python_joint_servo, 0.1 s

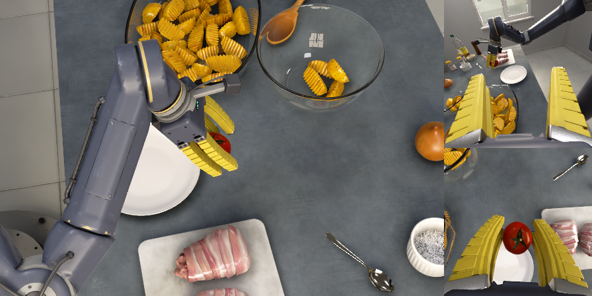R joints 50 38 -42 116 88 -132 -78, 632 -257 110, 49 -5 -87, -10 -99 0, 53. L joints 33 27 -7 121 -102 101 -66, 457 106 272, -8 -97 -21, -99 10 -6, 110. Camera 535 -906 1076, 8 56 -83, 99 -15 -1
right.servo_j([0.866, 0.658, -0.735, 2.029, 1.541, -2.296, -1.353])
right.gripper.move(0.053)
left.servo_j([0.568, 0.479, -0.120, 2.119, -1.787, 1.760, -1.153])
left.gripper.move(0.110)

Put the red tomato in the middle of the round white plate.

right.servo_j([0.886, 0.695, -0.825, 2.168, 1.664, -2.383, -1.133])
right.gripper.move(0.050)
